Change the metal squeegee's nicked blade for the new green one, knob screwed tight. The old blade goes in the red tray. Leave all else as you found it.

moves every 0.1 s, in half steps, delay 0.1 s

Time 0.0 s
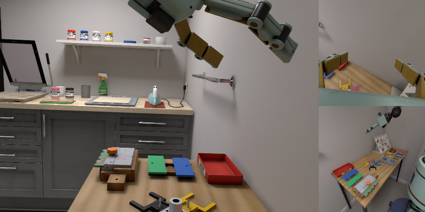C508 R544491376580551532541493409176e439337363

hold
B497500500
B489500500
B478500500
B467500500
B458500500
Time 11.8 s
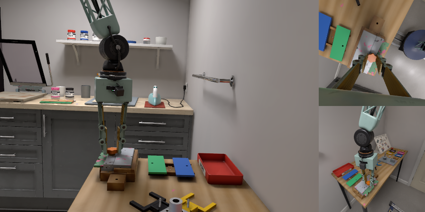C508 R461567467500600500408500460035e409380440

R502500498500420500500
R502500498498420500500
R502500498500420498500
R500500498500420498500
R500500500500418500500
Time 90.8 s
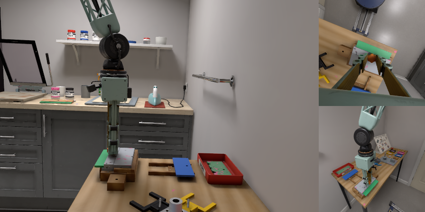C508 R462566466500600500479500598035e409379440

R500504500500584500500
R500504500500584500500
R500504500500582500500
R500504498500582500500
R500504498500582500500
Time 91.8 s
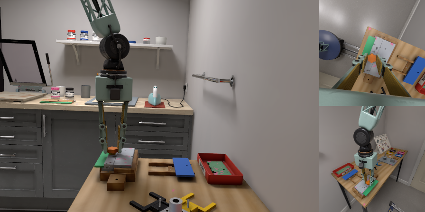C508 R462566466500600500598500521035e409380440

R500504498500582500500
R500504500500582498500
R500504500500582500500
R500504500500580500500
R500504498500568498500
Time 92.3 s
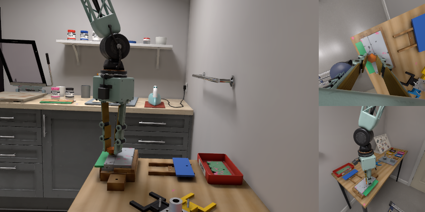C508 R462566466500600500584500447035e409380440

R500504498500554500500
R500504500500532500500
hold
hold
R500504498500498500513
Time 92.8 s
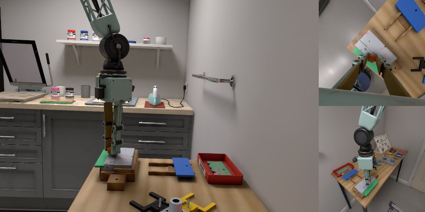C508 R462566466500600500563500422035e409380440

R500504498500494500500
R500504500500476500500
R500504500500454500500
R500500500500436500500
R500498500500424500500
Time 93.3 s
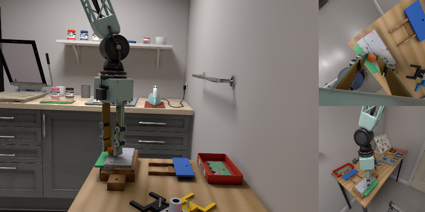C508 R461567466500600500580500440048e409380440

R500500500500420500500
R500500500500420500500
R500500500500422500500
R500500500500422500500
R500500500500420500500
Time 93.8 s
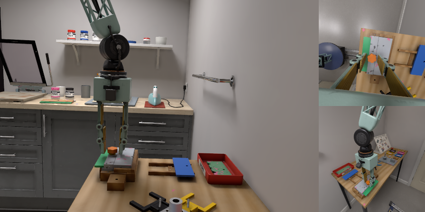C508 R461567466500600500599500512048e409380440

R500500500500420500500
R500500500500420500500
R500500500500420500500
R500500500500420500500
R500500500500420500500
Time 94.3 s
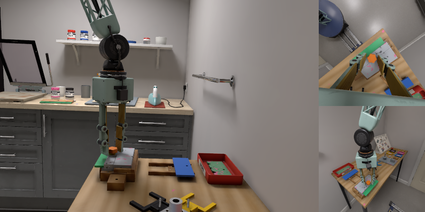C508 R461567466500600500562500578048e409380440

R500500500500422500500
R502500500500422500500
R500500500500420500500
R500500500500420500500
R500500500500420500500
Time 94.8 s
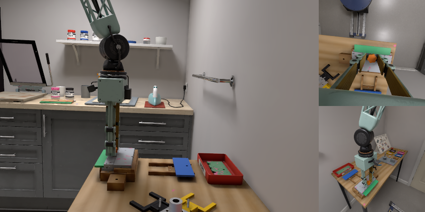C508 R461567466500600500490500600048e409380440

R500500500500420500500
R500500500500420500500
R500500500500420500500
R500500500500420500500
R500500500500422500500
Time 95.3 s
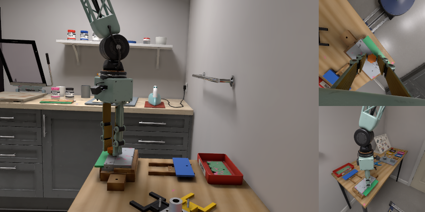C508 R461567466500600500423500564048e409380440

R500500500500422500500
R500500500500420500500
R500500500500420500500
R500500500500420500500
R500500500500420500500
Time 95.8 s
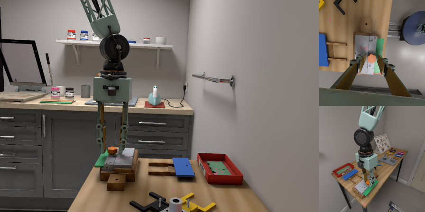C508 R461567466500600500400500493048e409380440

R500500500500420500500
R500500500500422498500
R500500500500422498500
R500500500500420500500
R500500500500420500500
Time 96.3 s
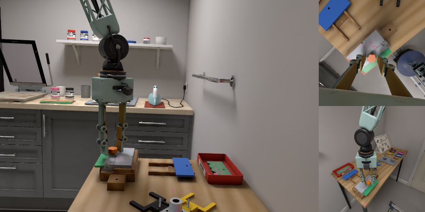C508 R461567466500600500433500426048e409380440

R500500500500420500500
R500500500500420500500
R502500500500422500500
R500500500500430500500
R500500500500444500477
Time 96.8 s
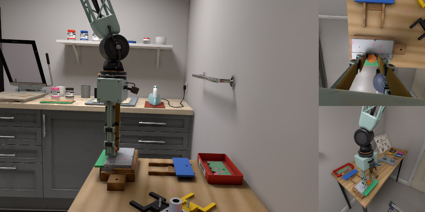C508 R462567466500600500503500400048e409380440

R500500500500466500500
hold
R500500500500516500500
R500500500500542500500
R500500500500562500500
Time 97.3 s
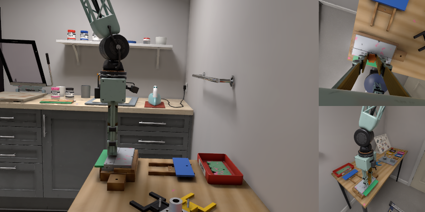C508 R461567466500600500515500401035e409380440

R500500500500576500500
R500500500500580500500
R500500500500580500500
R500500500500580500500
R500500498500582500500
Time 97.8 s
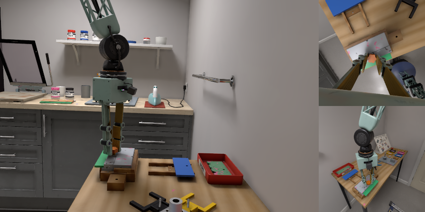C508 R461567466500600500445500416035e409380440

R500500498500582500500
R500500500500580500500
R500500500500580500500
R500500500500580500500
R500500498500580500500
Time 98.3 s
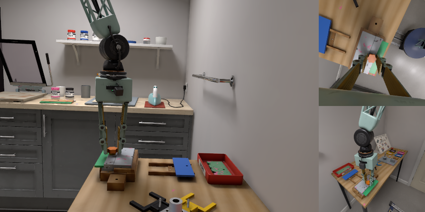C508 R461567466500600500402500479035e409380440

R500500498500580500500
R500500498500582500500
R500500500500582500500
R500500500500580500500
R500500500500580500500
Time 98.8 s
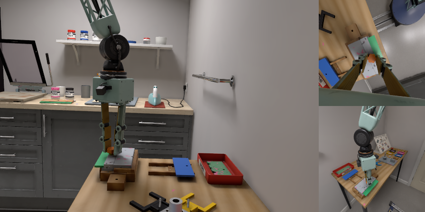C508 R462567466500600500416500554035e409380440

R500500498500580500500
R500500498500580500500
R500500498500580500500
R500500500500582500500
R500500500500582500500
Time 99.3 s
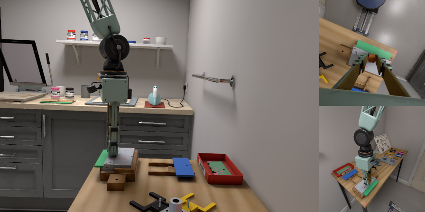C508 R461567466500600500478500597035e409380440

R500500500500580500500
R500500498500580500500
R500500498500580500500
R500500500500580500500
R500500500500582500500
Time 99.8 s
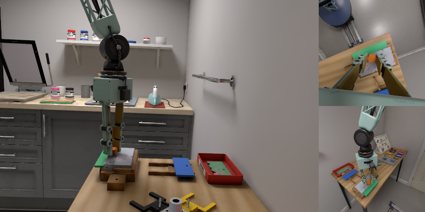C508 R461567466500600500553500585035e409380440

R500500498500582500500
R500500500500580500500
R500500500500580500500
R500500500500580500500
R500500500500580500500
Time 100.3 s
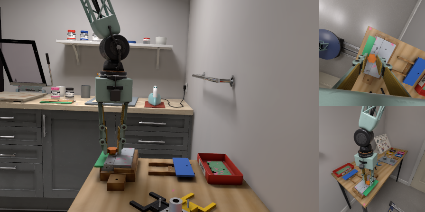C508 R461567466500600500597500523035e409380440

R502500498500580500500
R502500500500582500500
R500500500500582500500
R500500500500578500500
R500500498500568500500
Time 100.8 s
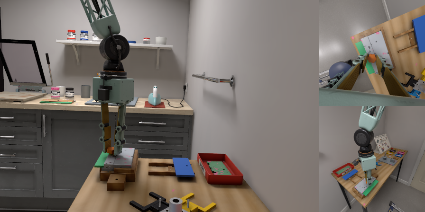C508 R461567466500600500586500448035e409380440

R500500498500554500500
R500500500500532500500
hold
hold
R500500500500498500513
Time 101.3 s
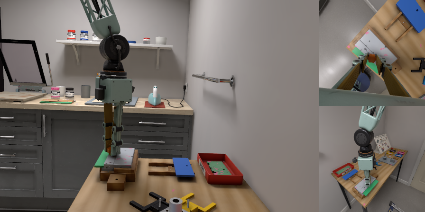C508 R461567466500600500564500423035e409380440

R500500500500494500500
R500500500500476500500
R500500498500454500500
R500500500500436500500
R500500500500424500500
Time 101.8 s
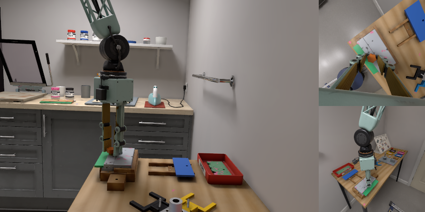C508 R461567466500600500581500441048e409380440

R500500500500420500500
R500500500500420500500
R500500500500420500500
R500500500500420500500
R500500500500422500500
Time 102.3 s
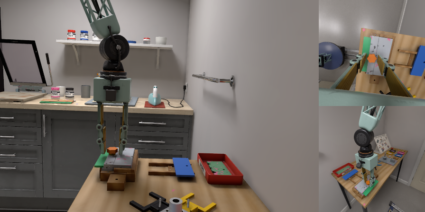C508 R461567466500600500599500514048e409380440

R500500500500422500500
R500500500500420500500
R500500500500420500500
R500500500500420500500
R500500500500420500500
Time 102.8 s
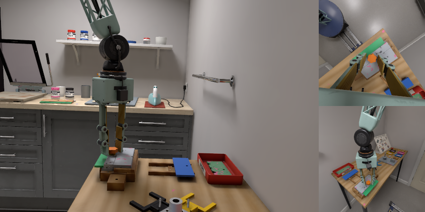C508 R461567466500600500562500579048e409380440

R502500500500422500500
R502500500500422500500
R500500500500420500500
R498500500500420500500
R500500500500420500500
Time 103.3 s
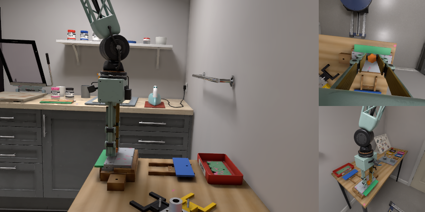C508 R462567466500600500490500600048e409380440

R500500500500420500500
R500500500500420500500
R500500500500422500500
R500500500500422500500
R500500500500420500500
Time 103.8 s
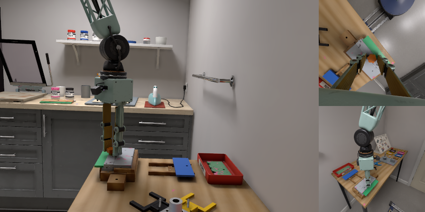C508 R462567466500600500424500565048e409380440

R500498500500420500500
R500500500500420500500
R500500500500420500500
R500500500500420500500
R500500500500422498500
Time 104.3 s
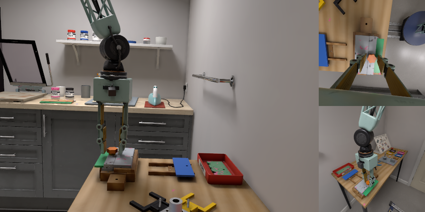C508 R462567466500600500400500493048e409380440

R500500500500422498500
R500500500500420500500
R500500500500420500500
R500500500500422500500
R500500500500422500500
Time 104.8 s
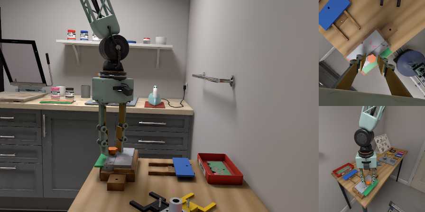C508 R461567466500600500433500426048e409380440

R502500500500420500500
R500500500500420500500
R500500500500422500500
R500500500500430500500
R500500500500444500477
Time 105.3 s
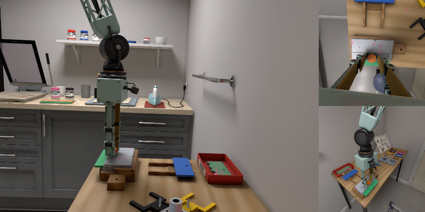C508 R462567466500600500502500400048e409380440

R500500500500466500500
hold
R500500500500516500500
R500500500500542500500
R500500500500562500500
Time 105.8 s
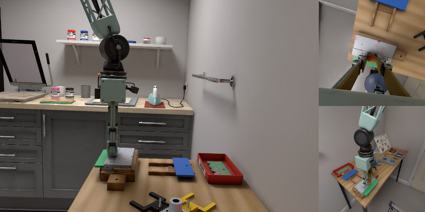C508 R462567466500600500514500401036e409380440

R500500500500574500500
R500500500500580500500
R500500500500582500500
R500500500500582500500
R500500500500580500500
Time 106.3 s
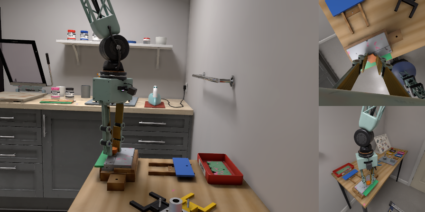C508 R462567466500600500444500417035e409380440

R500500500500580500500
R500500500500582500500
R500500500500582500500
R500500500500580500500
R500500500500580500500
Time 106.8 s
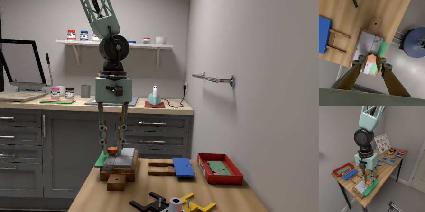C508 R461567466500600500402500480035e409380440

R500500500500580500500
R500500500500580500500
R500500500500580500500
R500500498500582500500
R500500498500582500500
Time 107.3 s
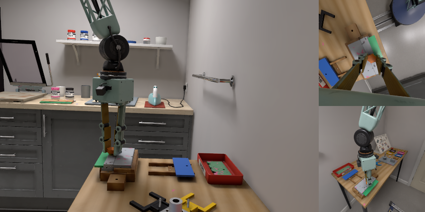C508 R461567466500600500416500554035e409380440

R500500498500580500500
R502500500500580500500
R502500500500580500500
R502500500500580500500
R500500500500580500500
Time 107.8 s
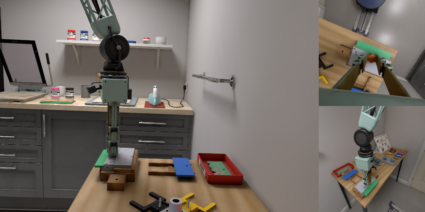C508 R462567466500600500478500598035e409380440

R500500498500582500500
R500500498500582500500
R500500498500580500500
R500500500500580500500
R500500500500580500500
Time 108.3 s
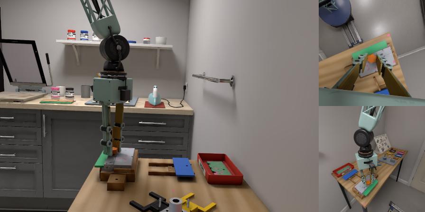C508 R462567466500600500553500585035e409380440

R500500498500582500500
R500500498500582500500
R500500498500580500500
R500500498500580500500
R500500498500580500500
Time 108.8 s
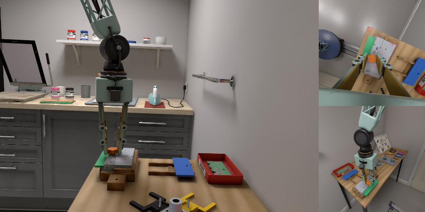C508 R462567466500600500597500523035e409380440

R500500498500580500500
R500500498500580500500
R500500498500582500500
R500500498500580500500
R500500498500568500500
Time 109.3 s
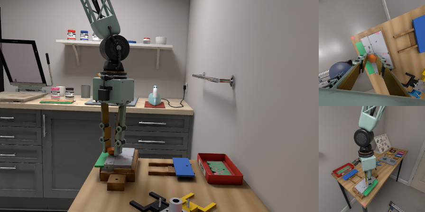C508 R462567466500600500585500448035e410380440

R500500498500554500500
R500500498500532500500
hold
hold
R500500500500498500512
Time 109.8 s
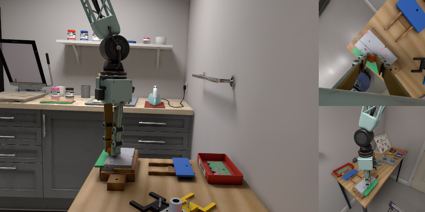C508 R462567466500600500563500423035e409380440

R500500500500494500500
R500500498500474500500
R500498498500454500500
R500500500500436500500
R500500502500424500500
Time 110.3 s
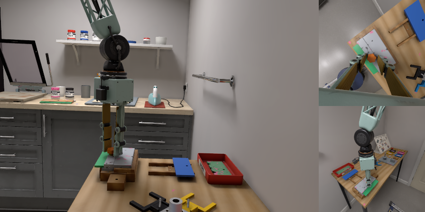C508 R462567466500600500580500440048e410380440

R500500502500420500500
R500500500500420500500
R500500500500420500500
R500500500500422500500
R500500500500422500500
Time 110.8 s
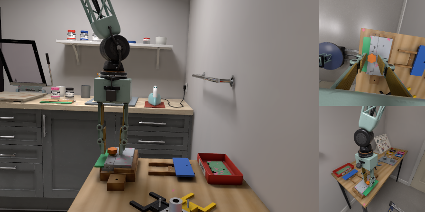C508 R462567466500600500599500513048e409380440

R500500500500420500500
R500500500500420500500
R500500500500420500500
R500500500500420500500
R500500500500422500500
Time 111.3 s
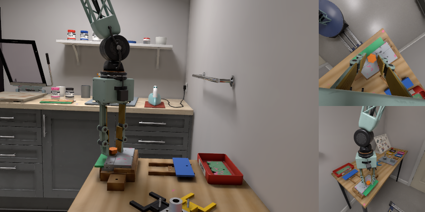C508 R462567466500600500562500578048e409380440

R500500500500422500500
R500500500500420500500
R500500500500420500500
R500500500500420500500
R500500500500420500500
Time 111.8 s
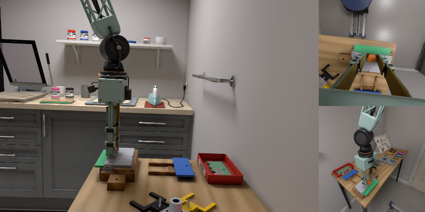C508 R462567466500600500490500600048e409380440

R500500500500422500500
R500500500500422500500
R500500500500420500500
R500500500500420500500
R500500500500422500500
